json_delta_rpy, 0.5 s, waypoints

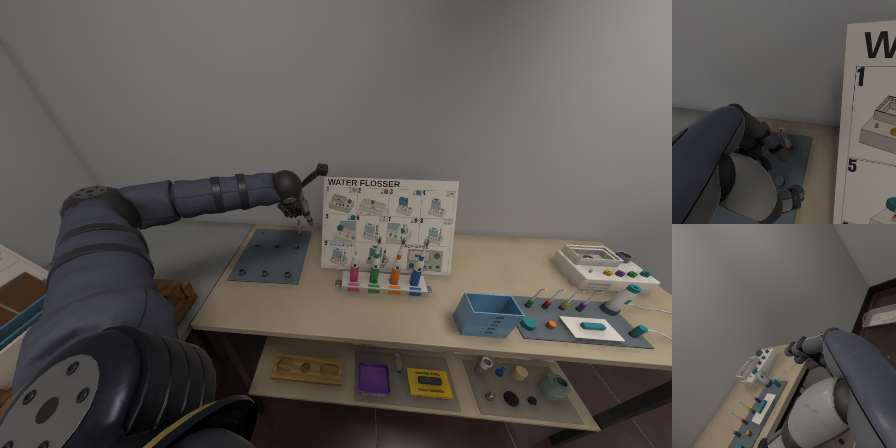R 338 -470 290, 71 67 -21, 69 -72 3, 96, tips 15 -12 123, 21 106 124, 4 106 125, -13 107 122, -28 104 102. L 551 472 161, 34 -15 -93, -41 -91 0, 14, tips 15 -26 124, 15 -67 125, 6 -44 74, -10 -40 66, -22 -39 60. Base. Head 36 36. Camera 121 51 567, 66 47 -59, 58 -81 0

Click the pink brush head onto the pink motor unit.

{"right": {"position": {"x": 0.2, "y": -0.3, "z": -0.3}}, "left": {"position": {"x": 33.3, "y": 108.9, "z": -93.4}, "rotation": {"roll": 0.1, "pitch": 0.0, "yaw": -5.0}, "grip": 0.14, "thumb": {"thumb_x": -0.1, "thumb_y": -0.1, "thumb_z": 0.0}, "index": {"index_x": -0.3, "index_y": -0.4, "index_z": -0.2}, "middle": {"middle_x": 0.0, "middle_y": 0.5, "middle_z": -0.3}, "ring": {"ring_x": 0.0, "ring_y": 0.1, "ring_z": 0.0}, "little": {"little_x": 0.4, "little_y": -0.1, "little_z": -0.4}}, "head": {"pan": -0.1, "tilt": 0.0}}
